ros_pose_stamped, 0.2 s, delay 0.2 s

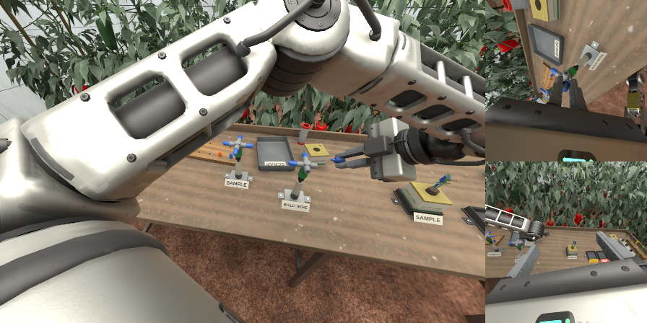R 296 -289 491, 93 24 -29, 33 -88 35, 110. L 483 -9 217, 24 60 -76, -78 -35 -52, 13. Base. Head 32 44. Camera 110 44 489, 61 39 -69, 54 -84 0
right_pose: {position: {x: 0.2957, y: -0.2892, z: 0.4911}, orientation: {x: 0.765, y: 0.246, z: 0.594, w: 0.036}}
right_gripper: {position: 0.1100}
left_pose: {position: {x: 0.4826, y: -0.0086, z: 0.2167}, orientation: {x: -0.820, y: 0.458, z: 0.045, w: 0.340}}
left_gripper: {position: 0.0135}
base: {forward: 0.0000, left: 0.0000, turn_left: 0.000}
head: {pan: 0.565, tilt: 0.765}

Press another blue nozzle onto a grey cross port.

right_pose: {position: {x: 0.2955, y: -0.2892, z: 0.4911}, orientation: {x: 0.765, y: 0.246, z: 0.594, w: 0.036}}
left_pose: {position: {x: 0.4833, y: -0.0125, z: 0.2101}, orientation: {x: -0.816, y: 0.468, z: 0.050, w: 0.336}}
left_gripper: {position: 0.0004}
base: {forward: 0.0000, left: 0.0001, turn_left: 0.000}
